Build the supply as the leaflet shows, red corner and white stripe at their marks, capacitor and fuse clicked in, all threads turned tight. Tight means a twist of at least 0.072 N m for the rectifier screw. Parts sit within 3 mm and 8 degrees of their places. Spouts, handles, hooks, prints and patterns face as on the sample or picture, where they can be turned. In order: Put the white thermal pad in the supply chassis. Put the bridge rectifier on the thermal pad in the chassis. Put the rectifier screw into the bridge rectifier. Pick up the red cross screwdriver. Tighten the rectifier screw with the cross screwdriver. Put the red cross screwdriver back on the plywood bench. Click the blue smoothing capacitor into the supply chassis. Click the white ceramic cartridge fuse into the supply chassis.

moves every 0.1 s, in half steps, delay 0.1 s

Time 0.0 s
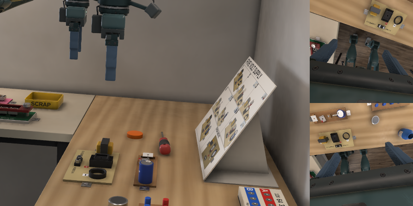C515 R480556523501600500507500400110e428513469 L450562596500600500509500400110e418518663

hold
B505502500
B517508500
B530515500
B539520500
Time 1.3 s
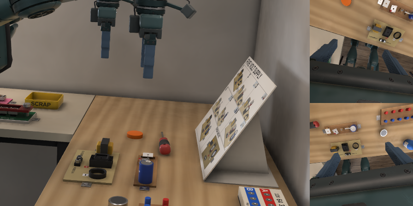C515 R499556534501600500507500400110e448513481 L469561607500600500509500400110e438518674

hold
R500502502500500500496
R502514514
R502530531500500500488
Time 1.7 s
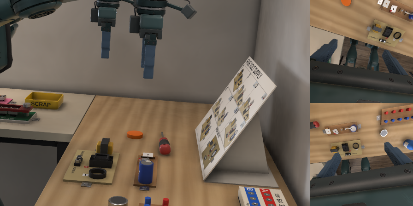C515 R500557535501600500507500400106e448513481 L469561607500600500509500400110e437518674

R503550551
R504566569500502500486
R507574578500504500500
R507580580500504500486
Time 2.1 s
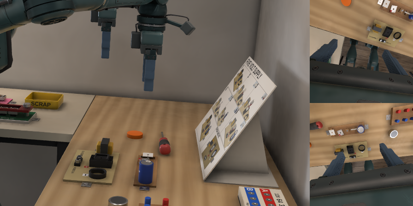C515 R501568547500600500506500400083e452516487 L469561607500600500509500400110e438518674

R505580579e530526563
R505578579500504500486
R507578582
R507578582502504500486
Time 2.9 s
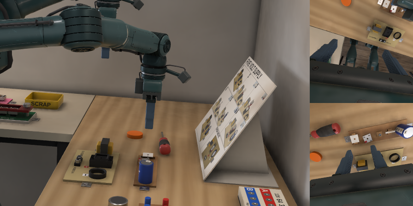C515 R504604581500600500500500400044e464533518 L470561607500600500509500400110e438519674

R502574527
R501548508
R500524500
R500508500
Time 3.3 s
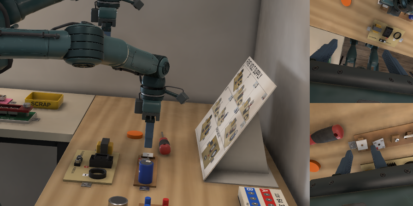C515 R504618586500600499500499400044e464543526 L470561607500600500509500400110e438519674

hold
hold
R503512496500502498493
R503526494500504498492
R501530496
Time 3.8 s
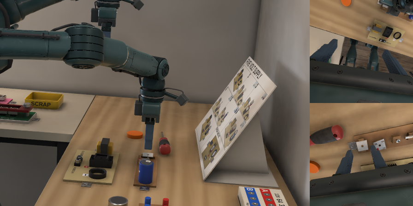C515 R504619586500600500499500400039e464544526 L469561607500600500509500400110e438519674

R500524498
R500516500
R500510500
hold
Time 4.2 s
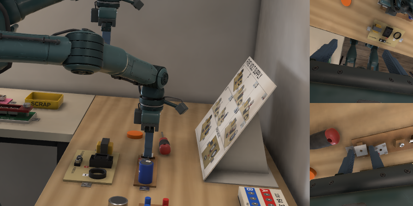C515 R505625585501600500498500400036e464547526 L470562607500600500509500400110e438519674

hold
R500500500502500500489
hold
hold
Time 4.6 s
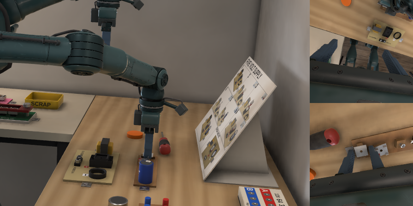C515 R505625585501600500498500400032e464547526 L470562607500600500509500400110e438519674

R500500500500500500496
hold
hold
R500486500
R498472498
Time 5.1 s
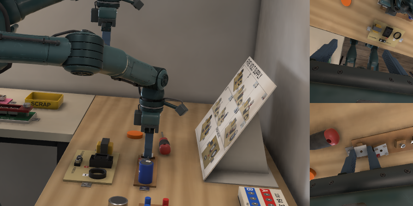C515 R505625585501600501498501400027e464547526 L470562607500600500509500400110e438519674

R483466490e501464478
R465468477
R443478462
R426488453
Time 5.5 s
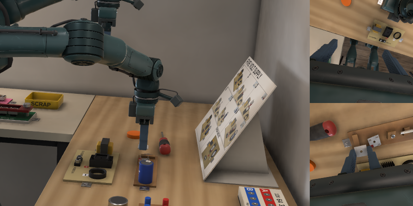C515 R499618582501600501498501400027e465541521 L470562607500600500509500400110e438518674

R418494448498502500500
R420498448
R428502454
R441504461
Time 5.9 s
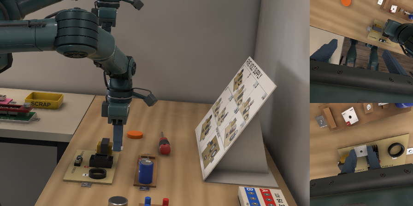C515 R482617571502600500497500400027e463534506 L469562607500600500509500400110e438518674

R459506474500500502500
R480508487
R493506495
hold
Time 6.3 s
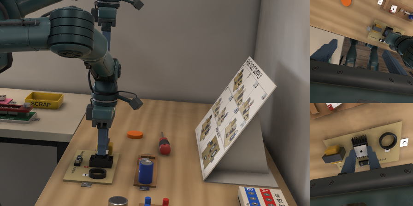C515 R475619566501600500497500400027e462533499 L470562607500600500509500400110e438518674

hold
R498504502
R498506502
R500508502
R500508502
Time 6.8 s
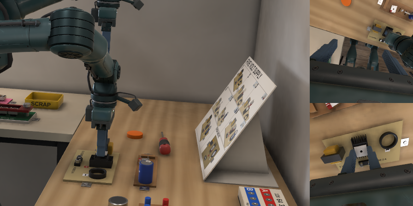C515 R474619567501600500497500400027e462533500 L470562607500600500509500400110e438518674

R500508500
R500506500
hold
R500500500500500500510
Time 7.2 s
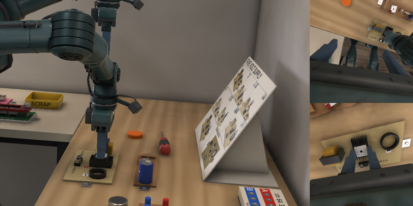C515 R474621567501600500497500400027e462534500 L470562607500600500509500400110e438518674

R500500500500500500506
hold
hold
hold
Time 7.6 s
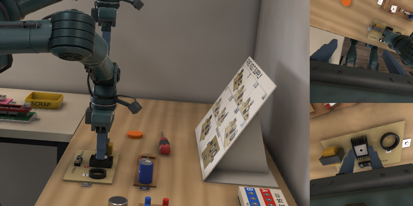C515 R474621567501600500497500400033e462534500 L470562607500600500509500400110e438518674

hold
R502488500
R508476503500506500503
R523478505500524500500e499486508
R537488509500546502504e502492516
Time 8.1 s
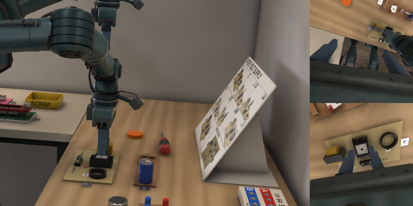C515 R476618567501600500493500400036e462533500 L469562607500600500509500400110e438518674

R545494512500566500500
R548498515500580500500
R548500515500588500500
R547500513498588500504
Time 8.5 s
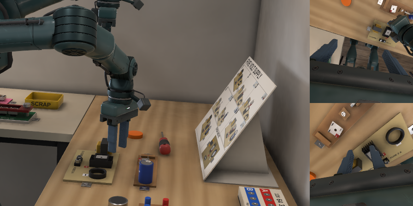C515 R486617570500600500444500417039e462532504 L469561607500600500509500400110e438519674

R547500513498586500500
R549502513500586498500e504502531
R549502513500576498500e503502533
R547502513500560498500
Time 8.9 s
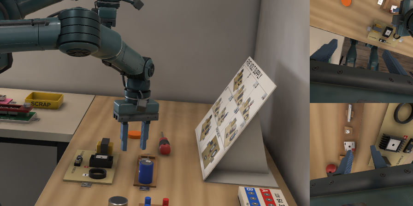C515 R496617572500600499405500468043e464534510 L470561607500600500509500400110e438519674

R533506511500536500500
R521510507500514500500
hold
R502502500
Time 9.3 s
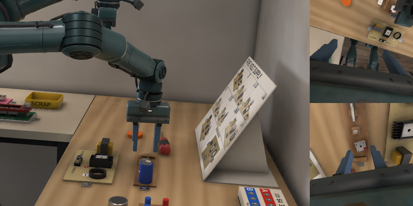C515 R502618574500600499400500490043e464536516 L470562607500600500509500400110e438518674

R500500498500500498500
hold
hold
R502514500500494500495
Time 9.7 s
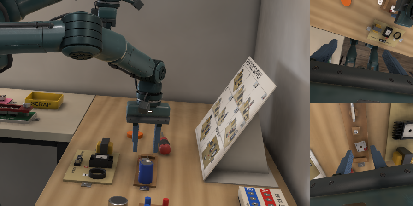C515 R502618574501600499400501491043e464536516 L470562607500600500509500400110e438518674

R502530500500488500494
R500534500500490500500
R500528500
R500518500502498500500
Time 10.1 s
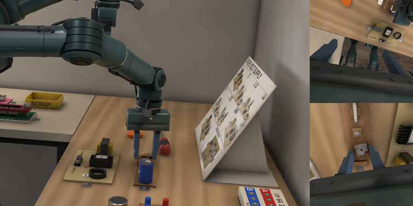C515 R503624574501600499401501484037e465539516 L470562607500600500509500400110e438518674

R500512500
R500506500500500500500
hold
hold
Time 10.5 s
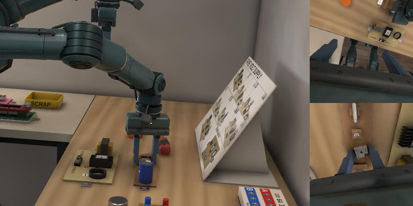C515 R503626574501600500401501484037e465541517 L470562607500600500509500400110e438518674

R500500500500500500485
hold
hold
hold
hold
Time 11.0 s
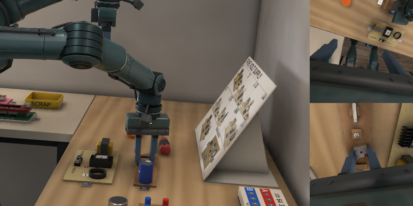C515 R503626574501600500401501484028e465541517 L470562607500600500509500400110e438518674

R500498500500500500492
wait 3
R500484498
R498468498500496500500
R484462496500480500500
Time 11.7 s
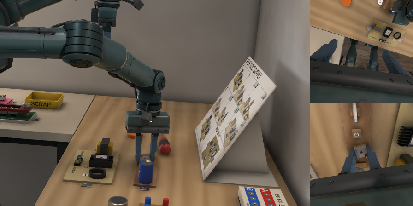C515 R503624574501600500401501484027e465541516 L470562607500600500509500400110e438518674

R471464492500460500500
R461472489500442500500
R454484485500428502500
R450492485500422502500e494484469
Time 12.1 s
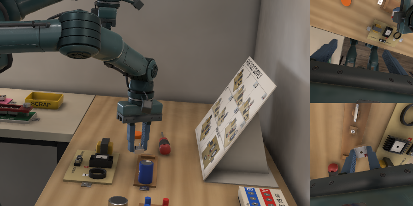C515 R496617572501600500413501451027e464535511 L469562607500600500509500400110e438518674

R450496485500422500500e494486471
R449498487500420500500e494488473
R448500485500420500500
R450502485500426502500
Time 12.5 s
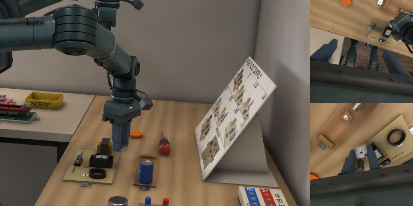C515 R485616569501600500456501410027e463532504 L469562607500600500509500400110e438519674

R452502485500436502500
R461506489500456500500
R475508492500478500500
R488508496
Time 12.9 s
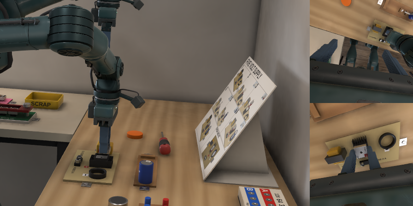C515 R475617566501600500496500400027e461532499 L469561607500600500509500400110e438519674

hold
R500500500500500500500
hold
R500500500
R500504502
R497508504
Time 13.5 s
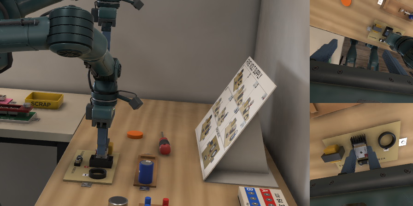C515 R474618566500600500497500400027e461532499 L470561607500600500509500400110e438519674

R497510504
R498510502
R500508502
R500506500
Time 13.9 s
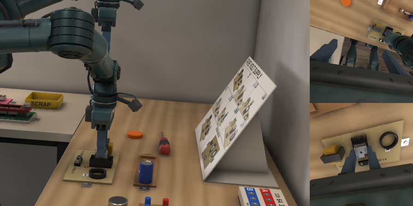C515 R474620567500600500497500400027e462533500 L470562607500600500509500400110e438519674

R500504500
R500502500500500498510
R500502500500500498508
R500500500
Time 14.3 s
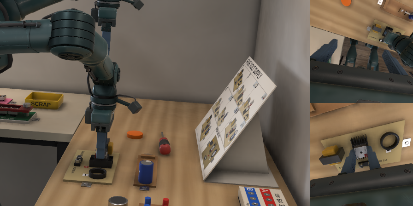C515 R474621567501600500497500400028e462534500 L470562607500600500509500400110e438519674

hold
hold
hold
R502484500
R508468499500500500494
